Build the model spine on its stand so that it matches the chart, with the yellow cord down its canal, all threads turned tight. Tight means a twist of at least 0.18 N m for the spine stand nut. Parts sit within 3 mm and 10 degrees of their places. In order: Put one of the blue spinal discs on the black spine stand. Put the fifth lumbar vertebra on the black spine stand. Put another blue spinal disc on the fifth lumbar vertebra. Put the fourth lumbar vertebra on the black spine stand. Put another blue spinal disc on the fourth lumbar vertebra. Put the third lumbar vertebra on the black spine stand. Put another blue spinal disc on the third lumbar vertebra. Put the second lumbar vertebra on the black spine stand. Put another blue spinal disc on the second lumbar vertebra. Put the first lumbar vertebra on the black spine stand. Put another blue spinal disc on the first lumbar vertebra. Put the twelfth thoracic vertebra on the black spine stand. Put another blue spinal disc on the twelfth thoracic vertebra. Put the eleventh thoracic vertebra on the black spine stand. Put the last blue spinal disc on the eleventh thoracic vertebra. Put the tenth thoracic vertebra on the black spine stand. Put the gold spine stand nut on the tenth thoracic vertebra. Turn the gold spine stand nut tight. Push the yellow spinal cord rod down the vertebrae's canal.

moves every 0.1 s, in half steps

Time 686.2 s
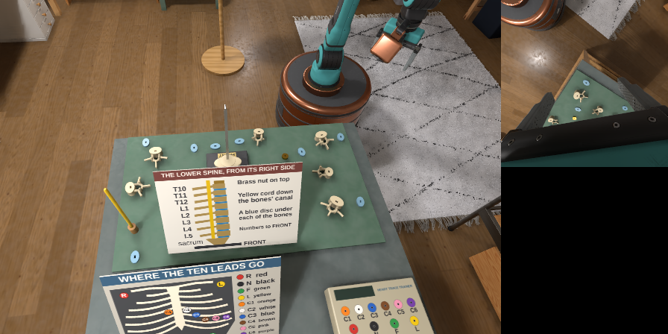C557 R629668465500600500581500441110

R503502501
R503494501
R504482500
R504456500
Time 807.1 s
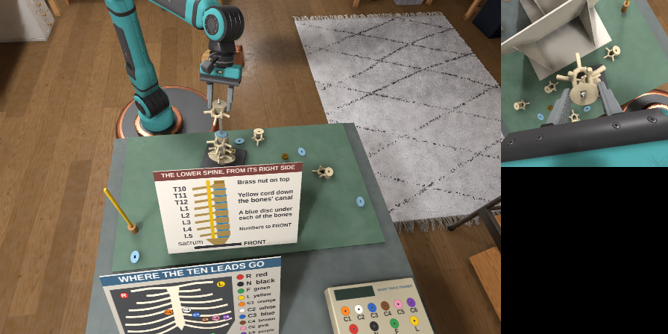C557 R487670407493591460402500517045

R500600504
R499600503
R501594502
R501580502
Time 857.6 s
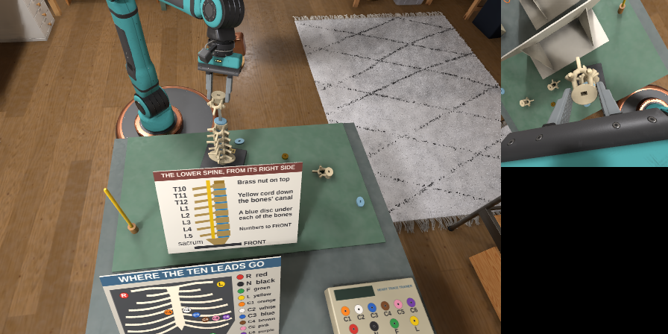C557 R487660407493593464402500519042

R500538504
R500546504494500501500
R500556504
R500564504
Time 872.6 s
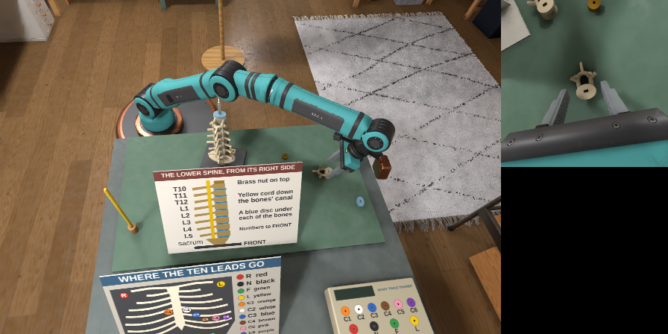C557 R586735398459591505513500599055

R498522501499502498500
R498538501
R498546501
R498542501500500500500
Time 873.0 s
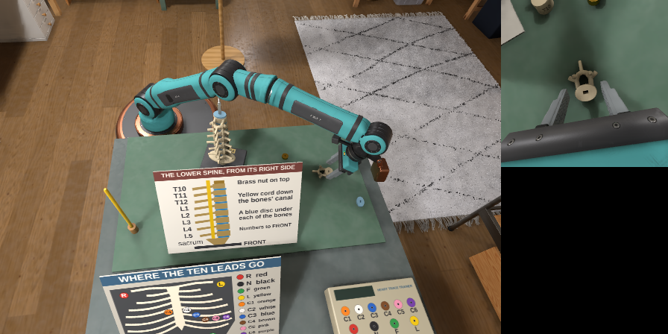C557 R586740398460591506514500599055

R499532503
hold
hold
hold
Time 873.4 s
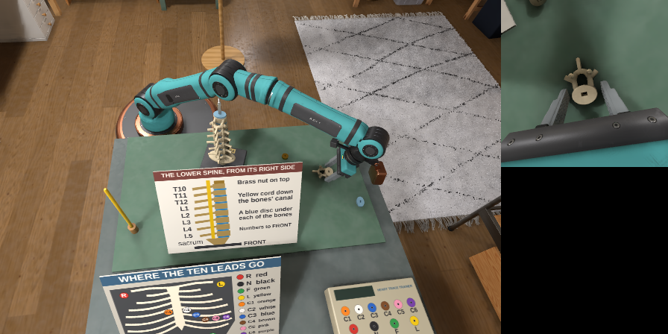C557 R586745398460591506514500599055

hold
R498498501500500500480
hold
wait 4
R498492501
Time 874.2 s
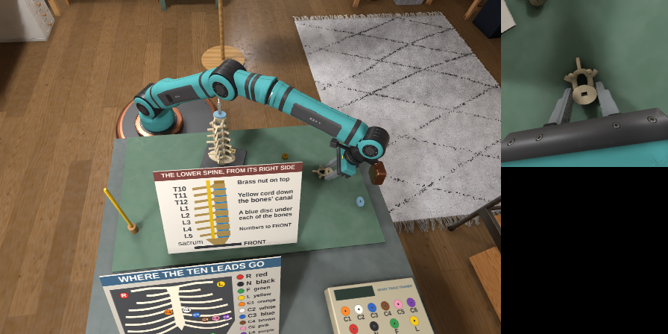C557 R586745398460591506514500599040

R498482501
R490460502500496500500
R474434505500488500500
R448410506500474500500
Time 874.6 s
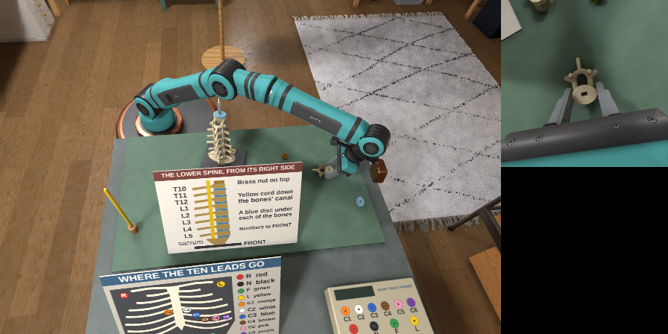C557 R585740398459591505512500599040

R418390508500460500500
R397378509499448498500
R386374510499442498500
R381374510499440498500
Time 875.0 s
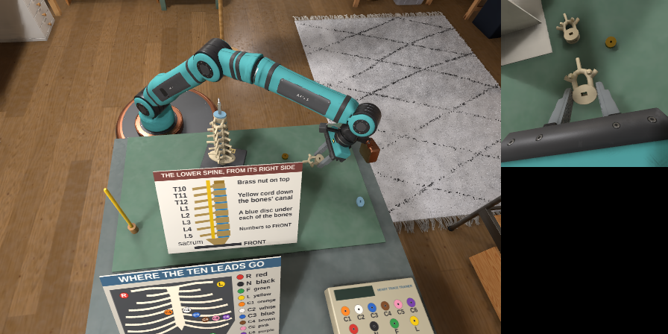C557 R571722399460592495486500599040

R381378508500440500500
R381378508500440500500
R381378508498440501500
R381376508498442501500
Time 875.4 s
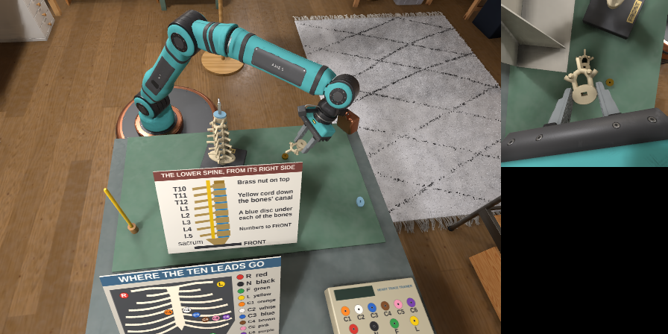C557 R554705400464592483458500591040

R381376508498442501500
R381376508500444500500
R381378510500446500500
R380380512500448500500
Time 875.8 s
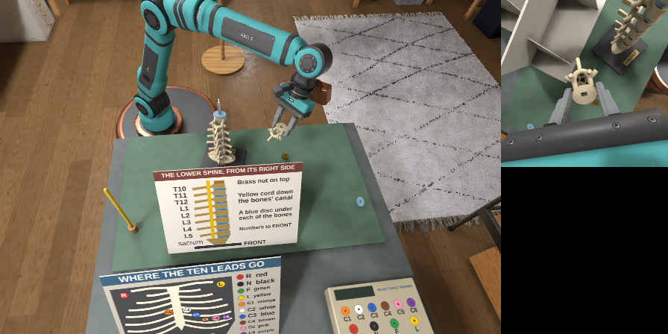C557 R532683401472592471428500569040

R378384511500448500500
R372388514498450501500
R370396517498450501500
R371410521498454501500
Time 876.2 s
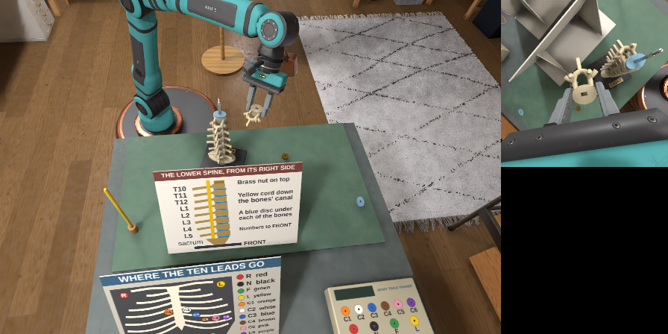C557 R512665402482592464411500545040

R376426523500458500500
R390446523500466500500
R407466522500472500500
R429484519500480500500
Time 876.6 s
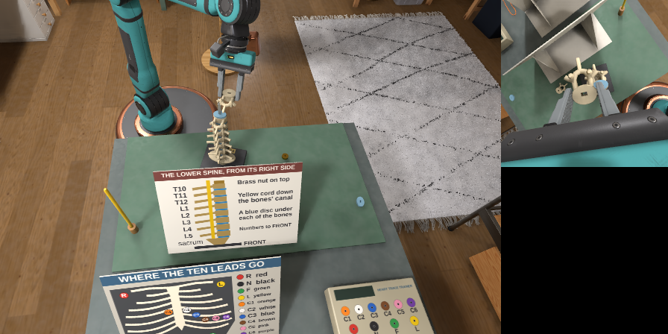C557 R495656405490592461404501527040

R451500513499488503500
R472506511499494503500
hold
R495500504500498500500
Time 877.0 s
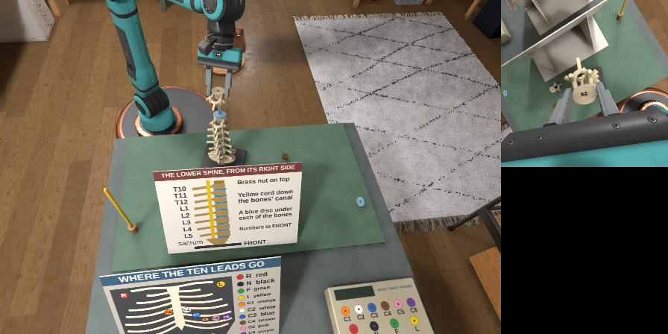C557 R487656407492591460402500519040

hold
hold
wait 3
R500498504
R501498506
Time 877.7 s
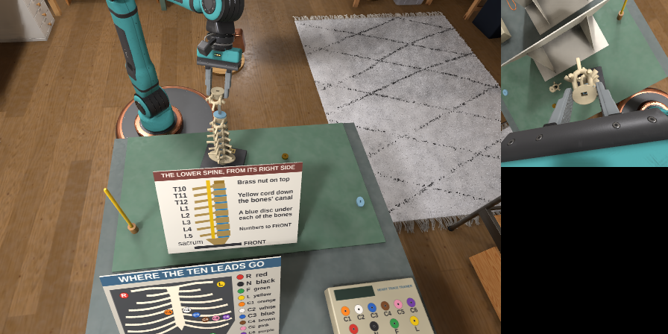C557 R487656407493591460402500519040

hold
hold
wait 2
R501500502502500499500
R502502499504502500500
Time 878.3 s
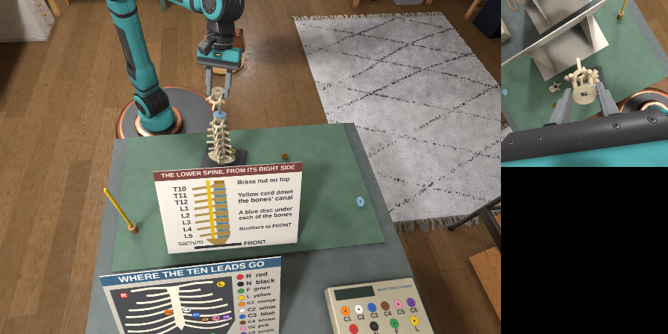C557 R487656407493592460402500518040

R502506499
R502510499
R499512503502500499500
R499514503
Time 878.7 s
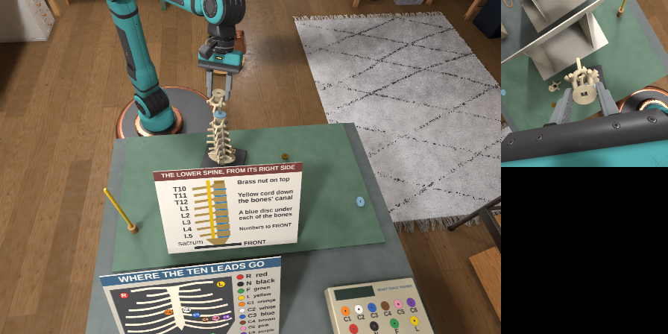C557 R487658406492592462402500519040

R499520503
R499526503
R499532503496500502500
R499536503
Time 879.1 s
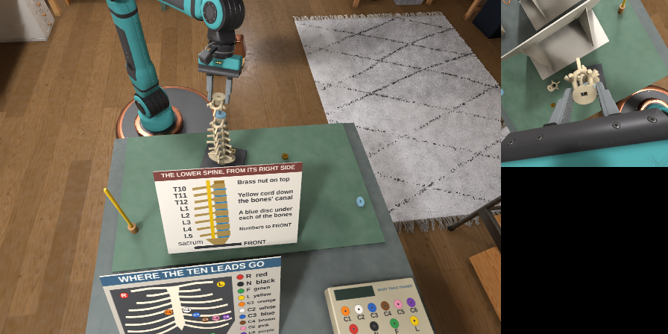C557 R487662407492593463402500519040

R499540503494500501500
R500542504
R500542504
R500540504
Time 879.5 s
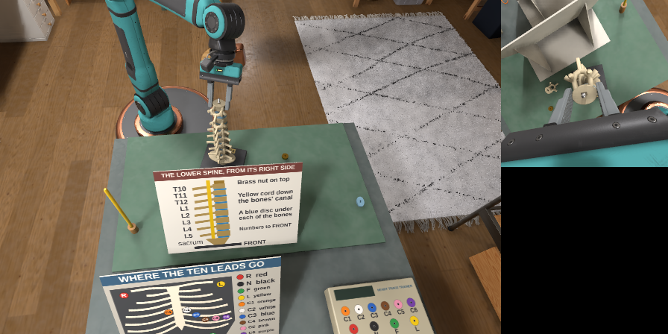C557 R487669407492591460402500519040

R499530503
R499520503
R499510503
hold
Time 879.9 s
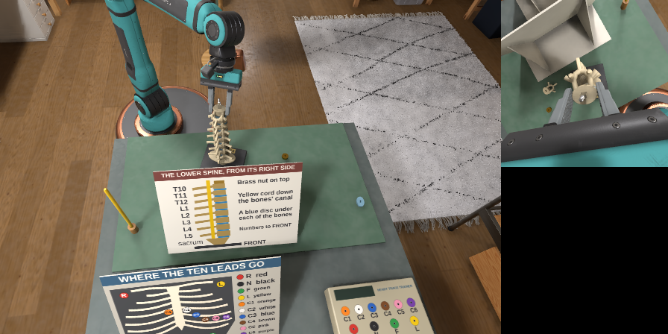C557 R487674407492591460402500519040

hold
hold
hold
R501496502500500500516
hold
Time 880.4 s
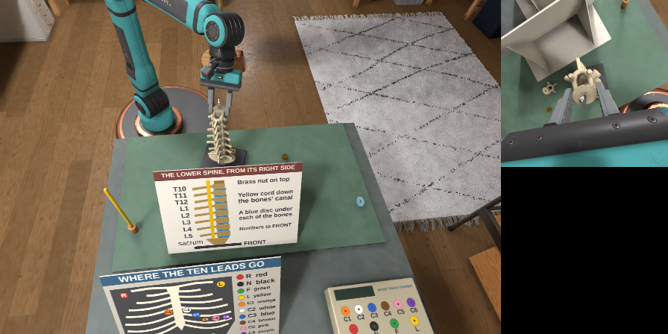C557 R487674407492591460402500519044

hold
R500498504
R500496509
R501490517
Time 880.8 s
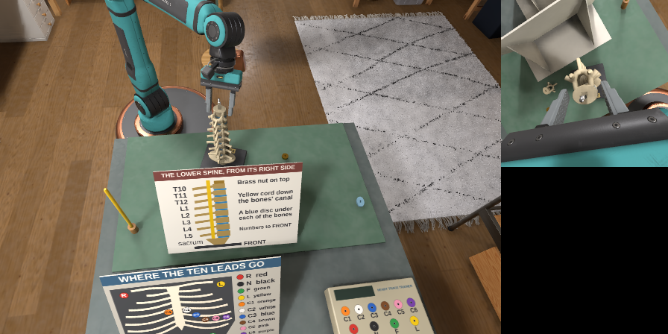C557 R487674407492592461402500519056

R504482529
R509474544
R511472550
R512476545500504500500
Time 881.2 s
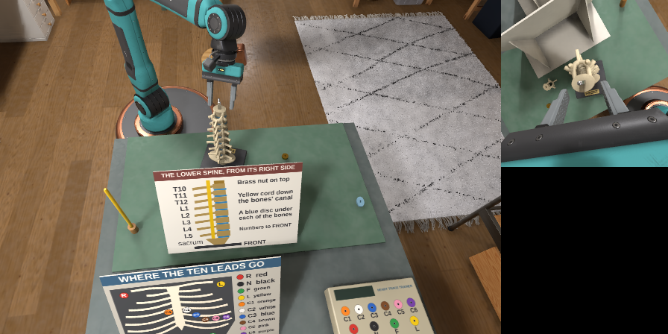C557 R488671412492591460402500519056

R514488531500514500500
R521502517500532500500
R533520505502554499500
R549536497502578499500
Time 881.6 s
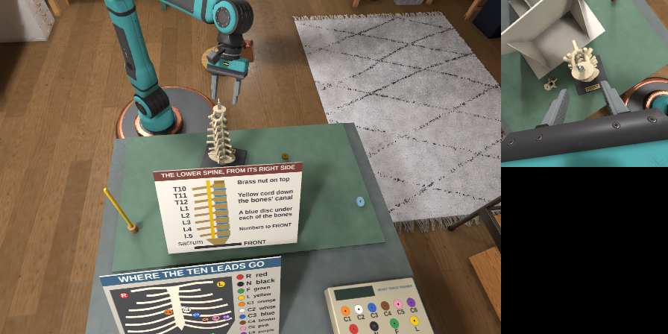C557 R491670416487592462406500533056

R565550493502594499500
R577558487502606499500
R586564485502608499500
R595568486501610497500
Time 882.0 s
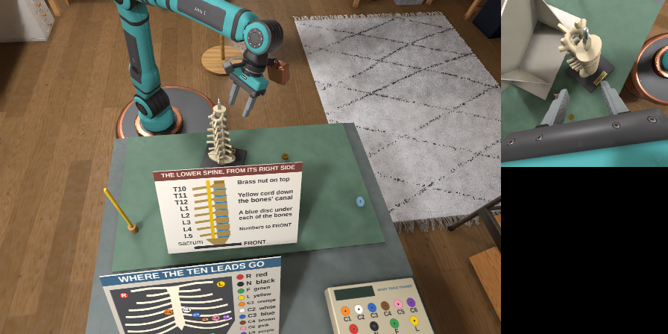C557 R503679414470592476437500578056

R603572484501610497500
R611572483499612498500
R618574480500612500500
R625576476500610500500
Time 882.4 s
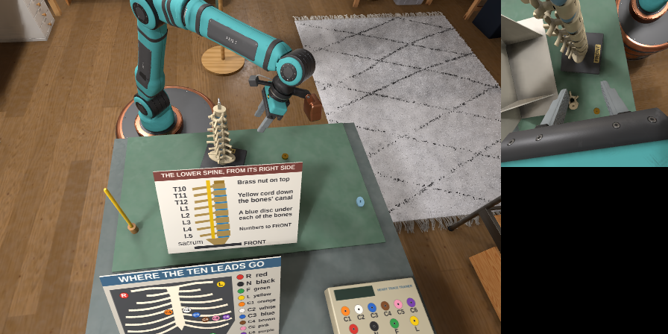C557 R520691410462593498496500600056

R631576474500610500500
R636574471499610498500
R640572470500610500500
R641570467500610500500
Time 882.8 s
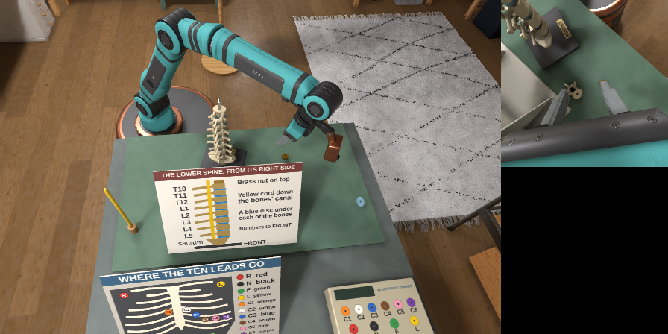C557 R539702406467593518548500588056

R639566463502610499500
R638562460502612499500
R634556457502612499500
R631552454502612499500
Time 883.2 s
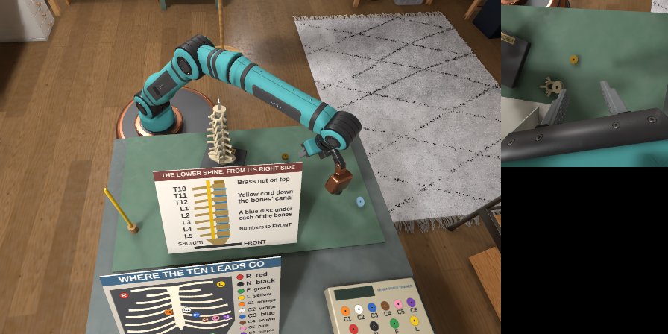C557 R565714399486592536593500536056

R624548455502612499500
R619542453504612498500
R611538450504612498500
R605536446503612497500
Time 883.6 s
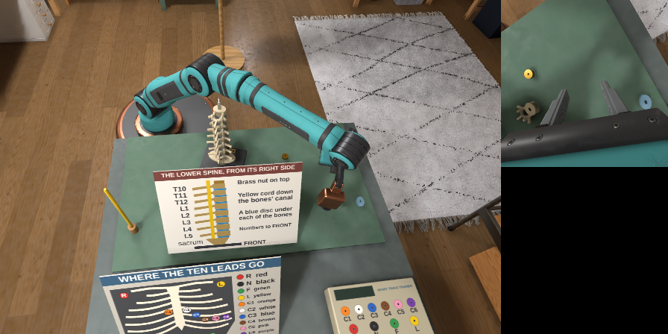C557 R585722391510592538597501474056

R598532445501612497500
R593530443500612496500
R586524442500610496500
R578524440500610496500
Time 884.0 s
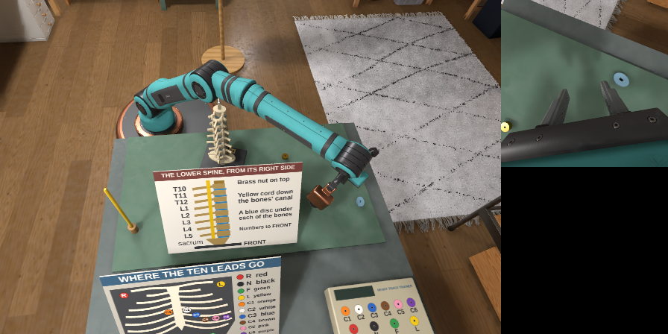C557 R600728382531591526563501422056

R569522443500606496500
R559520447498598496500
R547516454498584495500
R536514462497570497500
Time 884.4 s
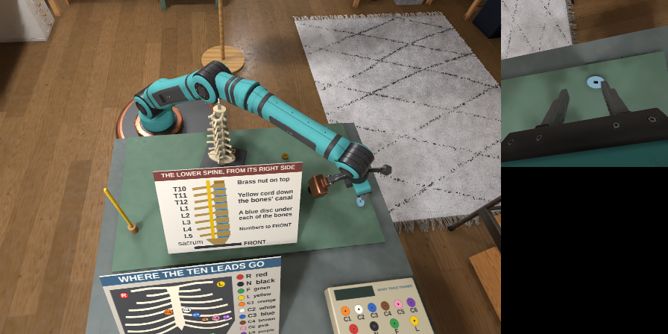C557 R611732373542591506511501401056

R523512472497552497500
R514510483497536499500
R507508490499522498500
hold
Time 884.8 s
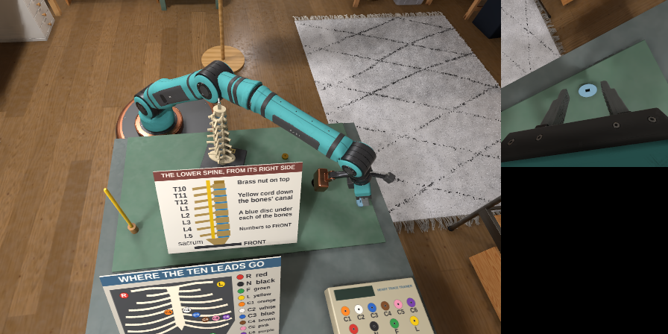C557 R614735369543590495486500401056

hold
hold
hold
R501508502498496501500
R503522501498492501500
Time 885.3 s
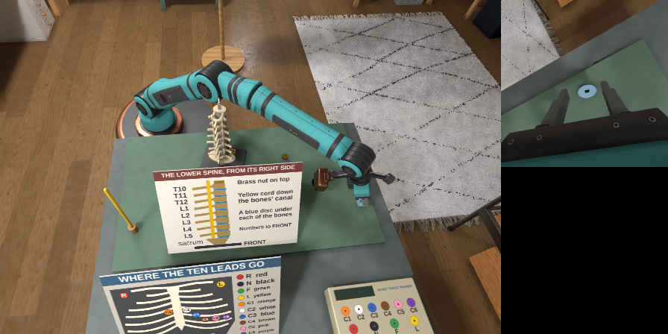C557 R614735369543590494485501401056

R503540503
R503548503500494500500
R502542504
R499530503
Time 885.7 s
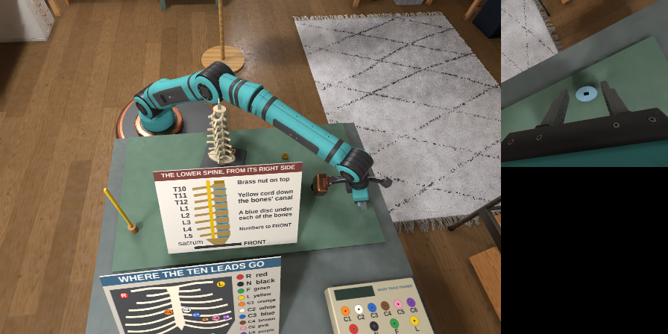C557 R615743369543590495489500401056

hold
R499504503
hold
hold
R499498503500500500480
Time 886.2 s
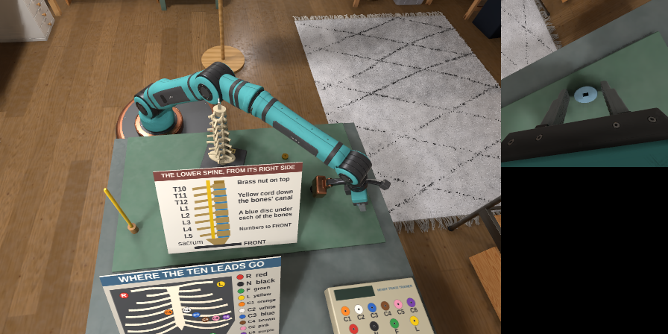C557 R615745369543590495489500401056

hold
hold
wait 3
R499490503
R499480503500498500500
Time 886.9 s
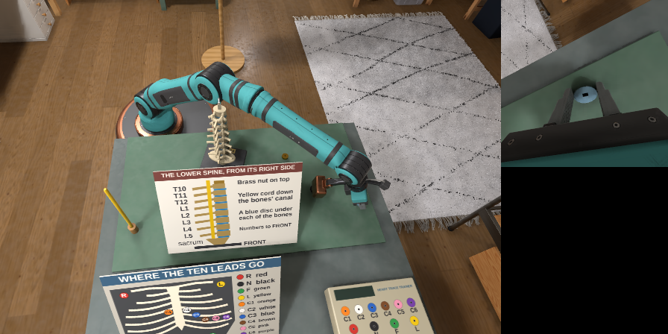C557 R615745369543590495489500401040

R493468508500486500500
R483458516499468503500
R468452526498444505500
R453448537499422507500
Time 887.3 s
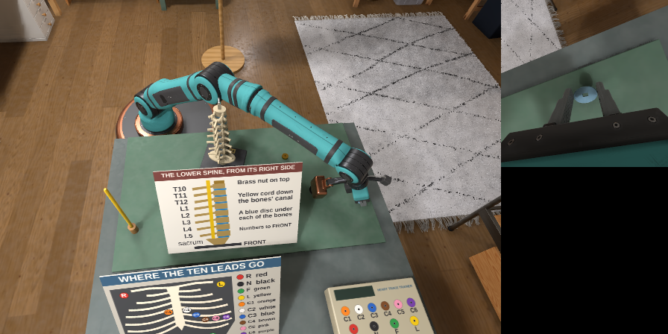C557 R613739370542591501503500400040

R441446544500406509500
R433444550498396510500
R425444553497390508500
R421442553494388507500
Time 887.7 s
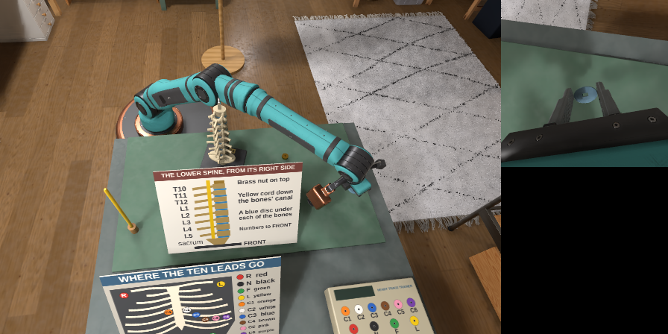C557 R603731377532593520555500416040

R416440551494388507500
R411438551493390508500
R406434549492390506500
R403430548493390503500
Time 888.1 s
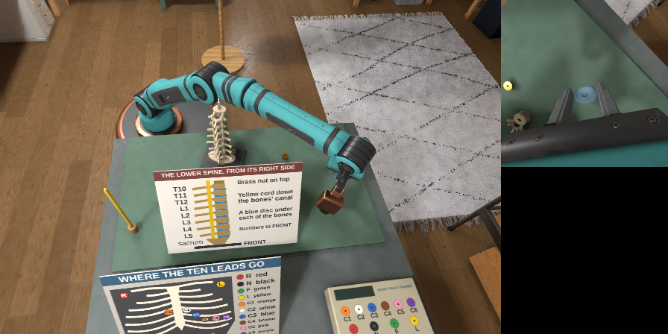C557 R589722385512595530593499464040

R399426548493388503500
R396422547492388501500
R392416547494390501500
R389410546494390501500
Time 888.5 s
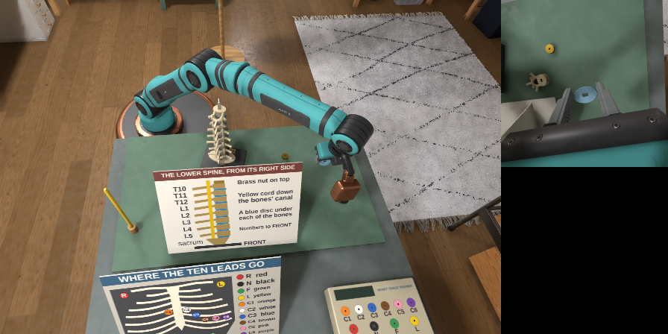C557 R572710392493596528597500526040

R384406544496390500500
R381404543497390499500
R376400541497390499500
R370396539500390500500
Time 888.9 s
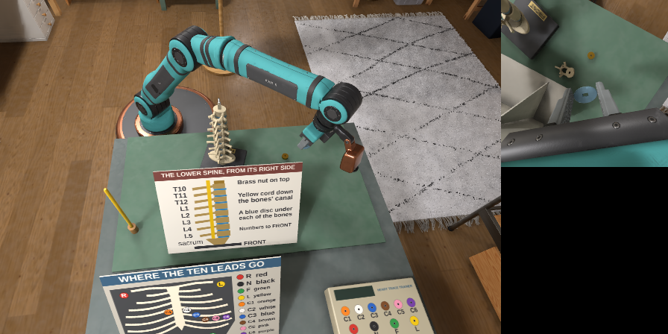C557 R553695399480596517563500577040

R368394538499390503500
R366394534500390504500
R365396530501390506500
R364398524499390507500
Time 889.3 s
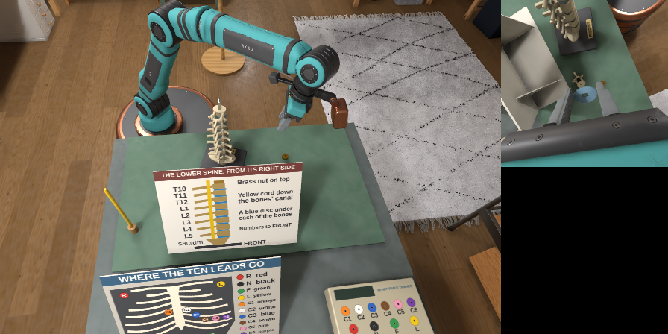C557 R535680403473596503514500599040

R364404520498390510500
R365410517496390511500
R371420515494390511500
R377428509492392512500
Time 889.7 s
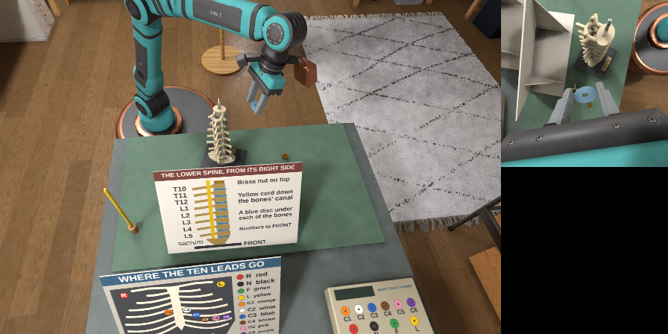C557 R510664406473594482446501584040

R389442506490396511500
R403456504489406509500
R420470503490418507500
R436482500491432504500
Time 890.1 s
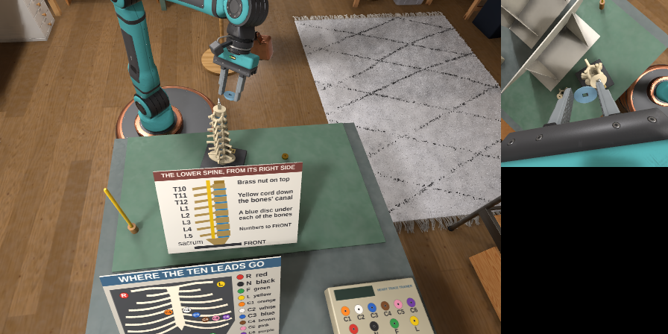C557 R493656406483592464410500543040

R454492501493448503500
R470500501494466501500
R484504503496480500500
hold
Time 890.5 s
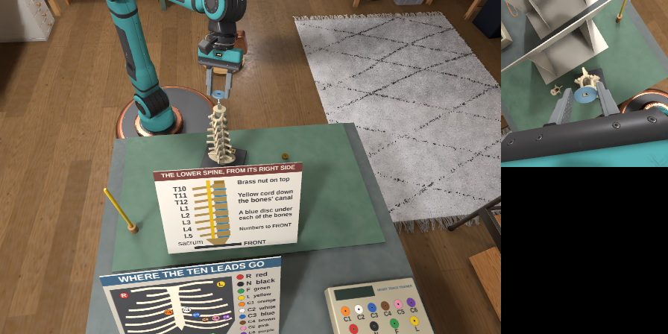C557 R487656406491590458402500521040

hold
hold
hold
R501498502504500500500
R500500500508498499500
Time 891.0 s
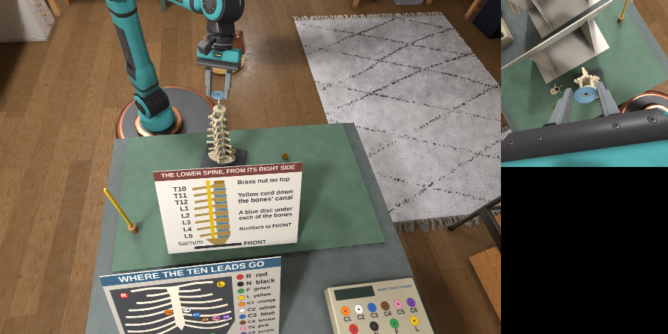C557 R487656406492590457402501519040

R502506499
R499510498505500498500
R501514502502500499500
R499516503
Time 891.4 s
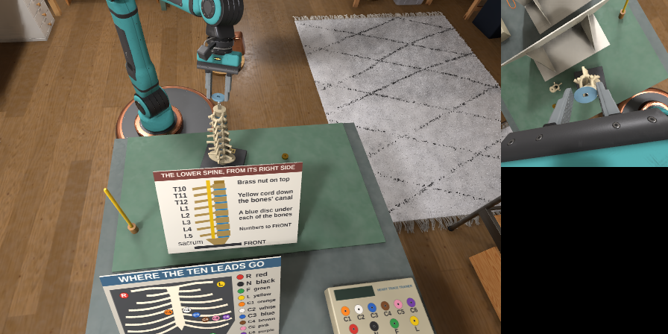C557 R487658405493592461402501518040

R499520503
R499528503
R500536504498500501500
R500538504496500502500
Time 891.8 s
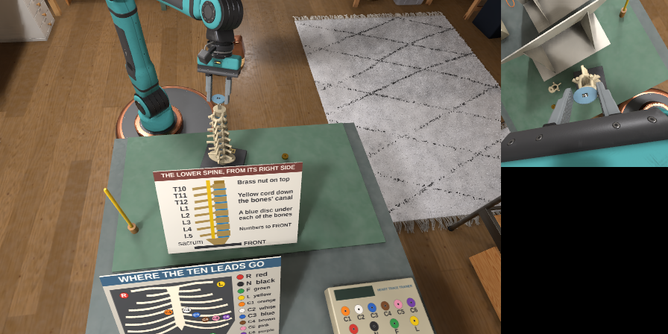C557 R487662406493591460402501518041

R501538502494500501505
R499532503494500501500
R499524503
R499520503
